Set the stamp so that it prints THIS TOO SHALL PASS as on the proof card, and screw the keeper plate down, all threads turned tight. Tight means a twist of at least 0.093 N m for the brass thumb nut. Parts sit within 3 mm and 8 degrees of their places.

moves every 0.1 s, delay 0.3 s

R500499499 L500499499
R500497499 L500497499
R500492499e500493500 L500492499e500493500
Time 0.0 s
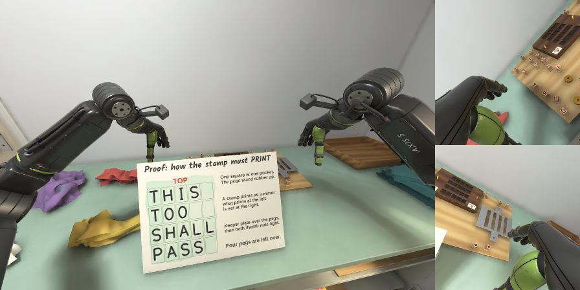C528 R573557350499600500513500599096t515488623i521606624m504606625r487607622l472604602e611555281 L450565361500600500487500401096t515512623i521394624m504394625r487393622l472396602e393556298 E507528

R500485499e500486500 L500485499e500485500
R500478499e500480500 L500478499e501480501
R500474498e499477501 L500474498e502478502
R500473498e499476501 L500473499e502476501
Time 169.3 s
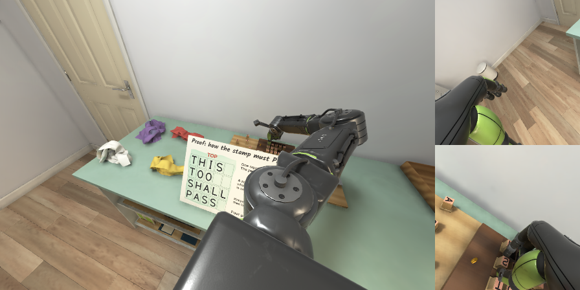C540 R577639419498600501542500591010t515530624i515563625m507545563r490543556l478542551e583554331 L357560234500600500586500449096t515512623i521394624m504394625r487393622l472396602e393552158 E440540

hold
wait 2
R500493499
R500485499
R497482498500505500500m500498503r500499502l500499501
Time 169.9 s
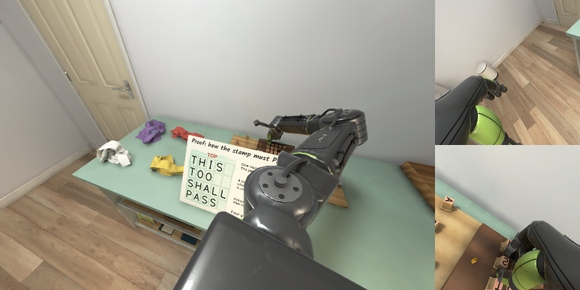C540 R577639419498600501542500591010t515529624i515564625m507545563r490543556l478542551e583554331 L357560234500600500586500449096t515512623i521394624m504394625r487393622l472396602e393552158 E440540

R492485498500513500500m500500504r500498506l501497503
R486490498500520500500m500499507r500498504l501498506
R483495498500524500500m500500504r500497504l500499503
R481498498500527499500r500498504l500500502
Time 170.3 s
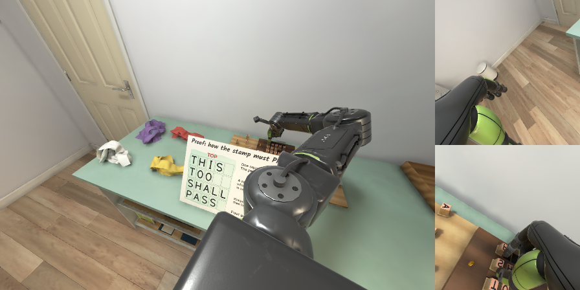C540 R576633419498600501551500586010t515529624i515564625m507544566r490542558l478541552e584552330 L357560234500600500586500449096t515512623i521394624m504394625r487393622l472396602e393552158 E440540

R482499497500527499500m499500502l500500502
R482498497500527500500
R482498497500527500500m500500502r500501502
R482499497500528500500m500500502l500500502
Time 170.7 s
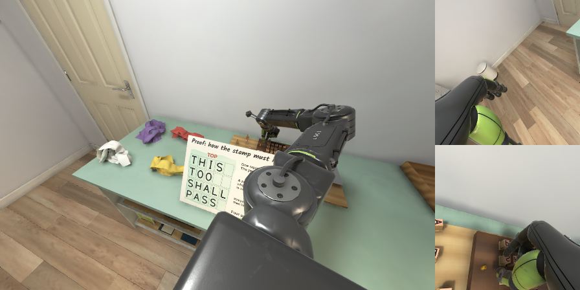C540 R569632418499600501577500564010t515529624i515564625m507544570r490539563l478540556e579553335 L357560234500600500586500449096t515512623i521394624m504394625r487393622l472396602e393552158 E440540

R482499497500528500500m500500502
R482498497500527500500m500500502
R482498497500527500500
R483499496500526500500m500500501l501499501
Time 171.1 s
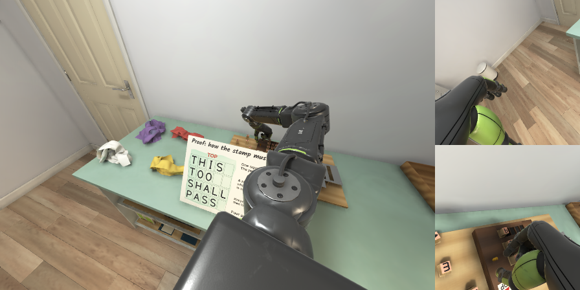C540 R561632417499600501596501527010t515529624i515564625m506544572r490540565l478540558e569555344 L357560234500600500586500449096t515512623i521394624m504394625r487393622l472396602e393552158 E440540

R484499496500525500500
R486500497500522501500
R489504498500517501500
R494508498500511500500
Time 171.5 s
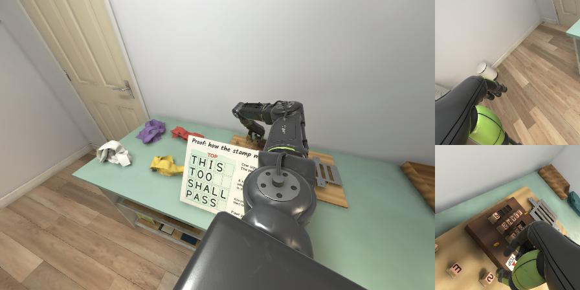C540 R554632416499600501599501486010t515529624i515564625m506543574r490540566l479539559e556557351 L358560234500600500586500449096t515512623i521394624m504394625r487393622l472396602e393552158 E440540

R498510498
R501508498500501500500
hold
hold
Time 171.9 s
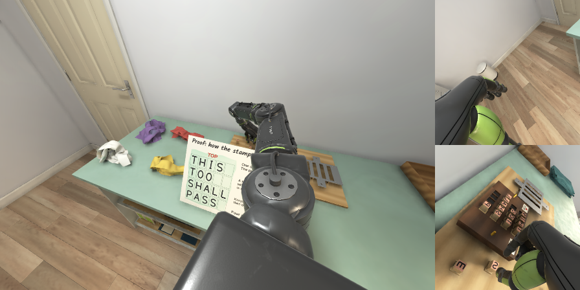C540 R549635416498600501593502464010t515529624i515564625m506543574r490540566l479539560e544561355 L358560234500600500586500449096t515512623i521394624m504394625r487393622l472396602e394552158 E440540

hold
R499502499t500498500i499502500
R499506499
R499509499i500502500
R500510499
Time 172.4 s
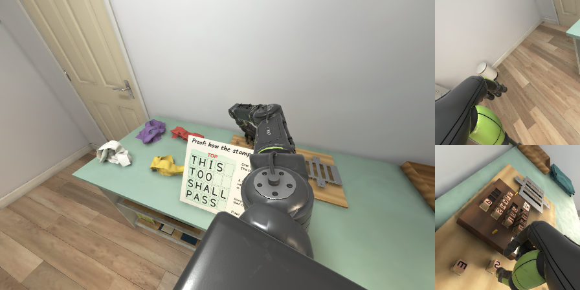C540 R550637416498600501593502464010t515529624i515564625m506543574r490540566l479539560e543562355 L358560234500600500586500449096t515512623i521394624m504394625r487393622l472396602e394552158 E440540

R500509499501501500500
R500506499
hold
R501499498
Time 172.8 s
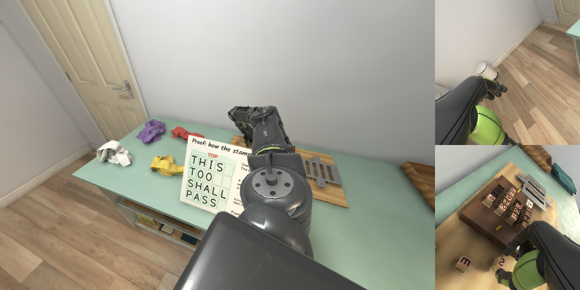C540 R549641416498600500593502464012t515527624i515566625m506544574r490540566l479539560e541564356 L358560234500600500586500449096t515512623i521394624m504394625r487393622l472396602e394552158 E440540

Re498497501
hold
hold
hold
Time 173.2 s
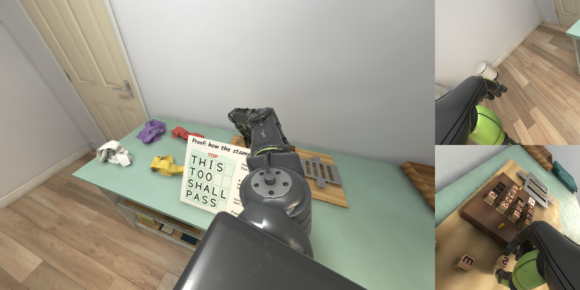C540 R549643416498600501593502463013t515527624i515566625m506544574r490540566l479539560e540565356 L358560234500600500586500449096t515512623i521394624m504394625r487393622l472396602e394552158 E440540

Rt500505500i500496500
hold
Rt500505500i500496500
Rt500504500i500495500
Rt500504500
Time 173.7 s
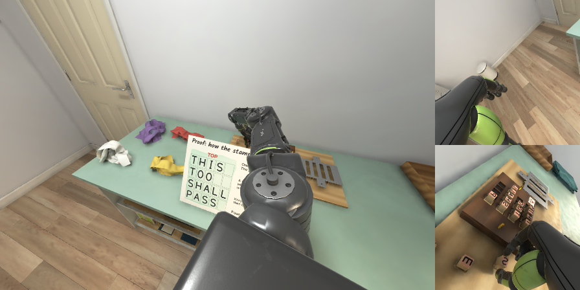C540 R549643416498600501593502463009t515529624i515565625m506544574r490540566l479539560e540564356 L358560234500600500586500449096t515512623i521394624m504394625r487393622l472396602e394552158 E440540

Rt501500500i500499500
Rt501504498i501496498l500500499
Rt501508497i502492497m500500497r500500498l500500498
R500497499t501512496i502489496r500500497l501500497
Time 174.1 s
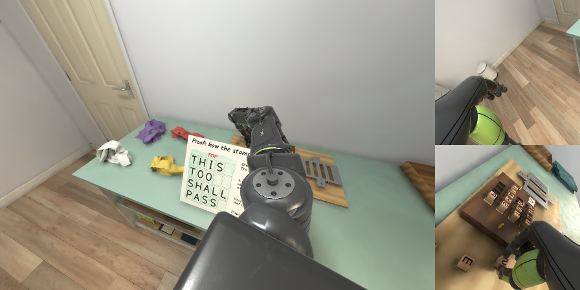C540 R549643416498600501593502463004t515533625i515561626m506544574r490540566l479539560e540564356 L358560234500600500586500449096t515512623i521394624m504394625r487393622l472396602e394552158 E440540

R500489499i501490497m500500497r500500497
R501480499500499500500m500500497r500500497l501501497
R506474499500494501500m500500497r500500497
R512472499500489500500t501510497m500500497r500500497l500500498
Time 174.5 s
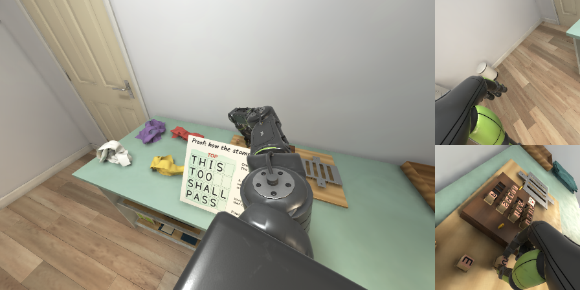C540 R549642416498600501593502463003t515534624i516560625m506544572r490540564l479539558e540564356 L358560234500600500586500449096t515512623i521394624m504394625r487393622l472396602e394552158 E440540

R519476500500483500500m500500497r500500497l500500498
R524483501500478500500
R526489501500475500500m500500497r500501498l500501498
R526493502500474500500
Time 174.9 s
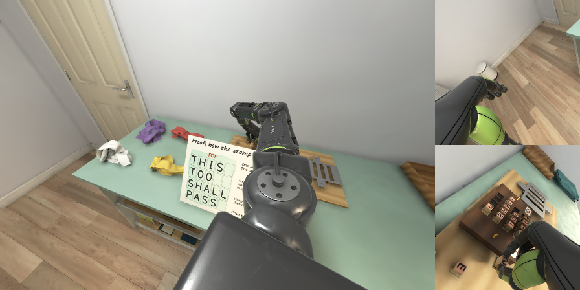C540 R553631417498600501597502475003t515534624i516560625m507544568r490540560l479539555e553558352 L358560234500600500586500449096t515512623i521394624m504394625r487393622l472396602e394552158 E440540

R527496502500474500500m500500497r499501498l500501498
R528498501500474500500
R528499501501474500500
R527499501501474500500m500501499r500502499l500501499e528498478
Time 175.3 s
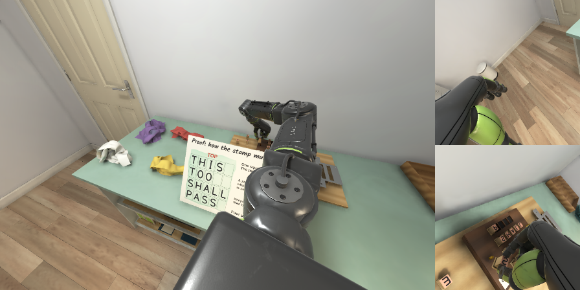C540 R563628418498600500600502508003t515534624i516560625m507544565r491540558l479540553e564556347 L358560234500600500586500449096t515512623i521394624m504394625r487393622l472396602e393552158 E440540

R527499501500474500500e524500478
R527499501500474500500e521500479
R528499501501475500500
R527499501501474501500
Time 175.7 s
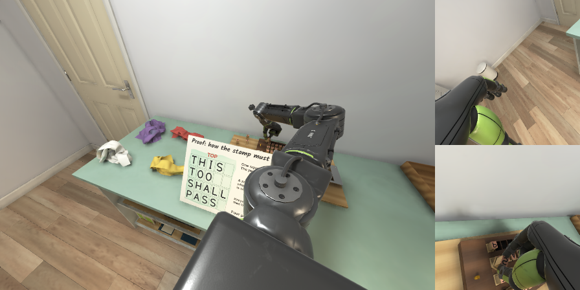C540 R575628419498600500588501547003t515534624i516560625m507544563r490541556l478541551e577554337 L357560234500600500586500449096t515512623i521394624m504394625r487393622l472396602e393552158 E440540

R526500501500475501500
R525502500500477500500
R519506500501482500500
R514511500501487500500
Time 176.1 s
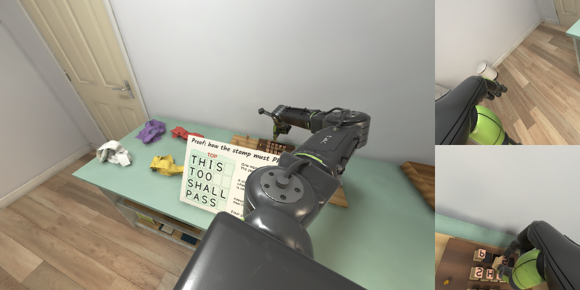C540 R586628420498600500563501577003t515534624i516560625m507545563r490543556l478542551e585554329 L357560234500600500586500449096t515512623i521394624m504394625r487393622l472396602e393552158 E440540

R507512500500493500500
R502511500
R499506499
hold
